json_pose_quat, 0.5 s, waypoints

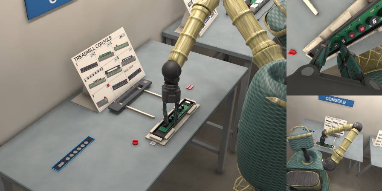R 511 -65 61, -8 19 -98, -93 -38 0, 30. Base. Camera 136 1309 1171, 29 -77 -57, -94 -35 0
{"arm": {"position": [0.511, -0.065, 0.061], "rotation": [0.057, -0.826, 0.554, 0.088], "gripper": 0.030}, "base": [0.000, 0.000, 0.000]}

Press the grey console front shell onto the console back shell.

{"arm": {"position": [0.517, -0.068, 0.079], "rotation": [0.055, -0.825, 0.556, 0.085], "gripper": 0.070}}
